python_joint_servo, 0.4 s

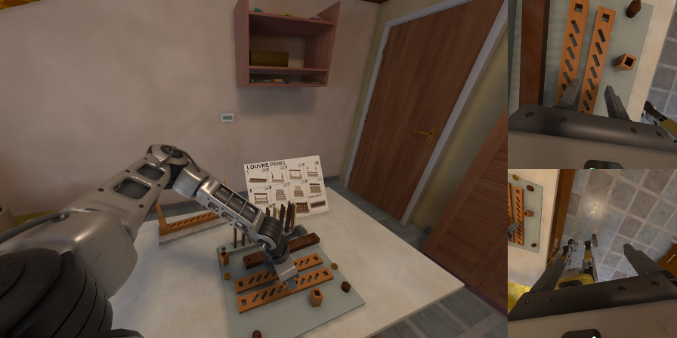R joints 122 58 -86 120 -59 107 -113, 320 -220 411, 0 0 -100, 0 -100 0, 110. L joints 92 49 -126 112 -118 42 42, 431 184 74, 28 -19 -94, -55 -84 1, 47. Torso joints 477. Base. Head 39 25. Camera 112 58 584, 70 57 -42, 63 -78 0
right.servo_j([2.122, 1.011, -1.503, 2.087, -1.033, 1.873, -1.971])
right.gripper.move(0.110)
left.servo_j([1.609, 0.860, -2.196, 1.953, -2.056, 0.732, 0.741])
left.gripper.move(0.047)
torso.move(0.477)
base.move(0.000, 0.000, 0.000)
head.move(0.681, 0.435)

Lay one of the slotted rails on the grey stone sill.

right.servo_j([2.124, 1.010, -1.502, 2.085, -1.031, 1.874, -1.972])
left.servo_j([1.569, 0.845, -2.193, 1.932, -2.099, 0.717, 0.765])
